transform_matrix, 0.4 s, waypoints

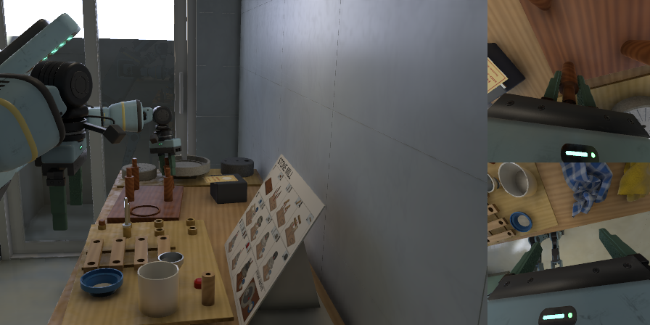R 372 -317 1078, -1 -1 -100, 1 -100 1, 110. L 507 625 883, 11 -12 -99, -80 57 -16, 29. Base. Camera 562 -1108 1358, 12 96 -24, 99 -12 3
right matrix: 1.000 0.008 -0.009 0.372 0.008 -1.000 -0.007 -0.317 -0.009 0.007 -1.000 1.078; gripper: 0.110
left matrix: -0.586 -0.803 0.109 0.507 -0.809 0.574 -0.122 0.625 0.036 -0.160 -0.987 0.883; gripper: 0.029
base: 0.000 0.000 0.000

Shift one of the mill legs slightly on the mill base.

left matrix: -0.584 -0.811 0.021 0.512 -0.811 0.583 -0.043 0.621 0.023 -0.043 -0.999 0.884; gripper: 0.000
